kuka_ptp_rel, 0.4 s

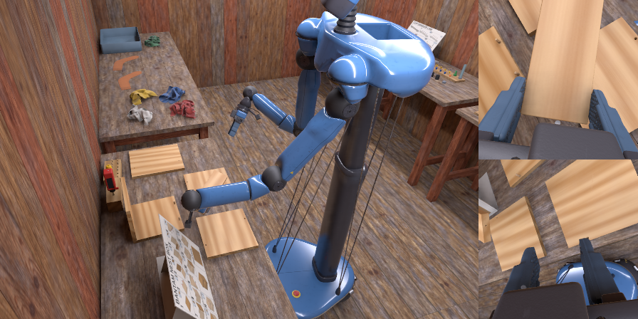R joints 35 -8 128 37 -105 -14, 410 -287 318, 46 39 -80, 0 -90 -44, 46. L joints 7 31 57 40 -100 -127, 586 139 234, -11 -65 -75, -86 44 -26, 70. Torso joints 835. Base. Camera 551 1254 1300, -9 -80 -60, -99 11 2

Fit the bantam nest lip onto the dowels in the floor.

R: PTP_REL {A1 -11.40, A2 4.77, A3 -20.55, A4 8.08, A5 -4.20, A6 -2.48}
L: PTP_REL {A1 -4.98, A2 -4.26, A3 -0.61, A4 -1.28, A5 -0.16, A6 -15.62}
L: GRIP(59.9)
